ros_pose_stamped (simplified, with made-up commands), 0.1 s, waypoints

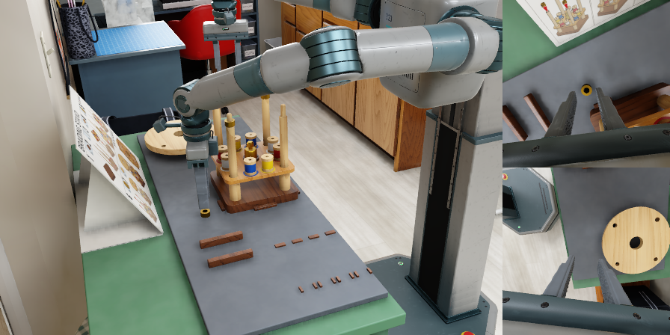R 516 -311 212, 0 0 -100, 96 -27 0, 45. L 710 102 64, 0 0 -100, -27 -96 0, 39. Base. Camera 917 1204 749, -25 -84 -48, -95 31 -5
right_pose: {position: {x: 0.5165, y: -0.3115, z: 0.2123}, orientation: {x: 0.797, y: 0.604, z: 0.002, w: 0.001}}
right_gripper: {position: 0.0452}
left_pose: {position: {x: 0.7102, y: 0.1017, z: 0.0640}, orientation: {x: -0.991, y: 0.136, z: 0.000, w: 0.001}}
left_gripper: {position: 0.0385}
base: {forward: 0.0000, left: 0.0000, turn_left: 0.000}

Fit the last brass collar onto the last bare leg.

right_pose: {position: {x: 0.5166, y: -0.3116, z: 0.2122}, orientation: {x: 0.797, y: 0.604, z: 0.000, w: 0.001}}
left_pose: {position: {x: 0.7105, y: 0.1022, z: 0.0301}, orientation: {x: -0.990, y: 0.142, z: -0.002, w: 0.001}}
base: {forward: 0.0005, left: 0.0000, turn_left: 0.001}
